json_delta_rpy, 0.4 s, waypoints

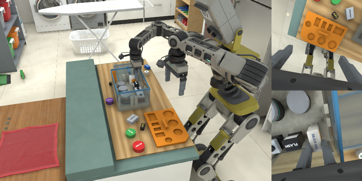R 396 -317 92, 0 0 -100, -15 -99 0, 23. L 387 117 283, 0 0 -100, 0 -100 0, 110. Base. Camera 864 890 871, -30 -77 -56, -93 37 -2

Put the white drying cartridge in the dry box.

{"right": {"position": {"x": 0.1, "y": 1.0, "z": -10.1}, "rotation": {"roll": 0.0, "pitch": -0.1, "yaw": 0.0}, "grip": 0.09}, "left": {"position": {"x": 0.2, "y": -0.1, "z": -0.1}}}
